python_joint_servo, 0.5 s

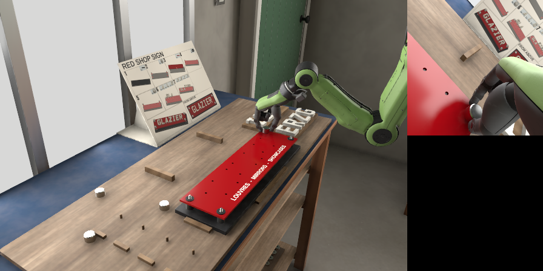R joints 5 7 123 -92 4, 476 -204 67, 0 -8 -100, 100 -7 0, 9, tips 7 28 124, 18 62 125, 6 44 71, -10 41 62. Torso joints 739. Base. Camera 408 878 579, 22 -86 -45, -97 -25 1
arm.servo_j([0.092, 0.128, 2.154, -1.602, 0.071])
arm.gripper.move(0.009)
arm.move_thumb(0.007, 0.028, 0.124)
arm.move_index(0.018, 0.062, 0.125)
arm.move_middle(0.006, 0.044, 0.071)
arm.move_ring(-0.010, 0.041, 0.062)
torso.move(0.739)
base.move(0.000, 0.000, 0.000)

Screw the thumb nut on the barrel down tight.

arm.servo_j([0.093, 0.136, 2.155, -1.606, 0.079])
arm.gripper.move(0.016)
arm.move_thumb(0.014, 0.026, 0.124)
arm.move_index(0.016, 0.068, 0.126)
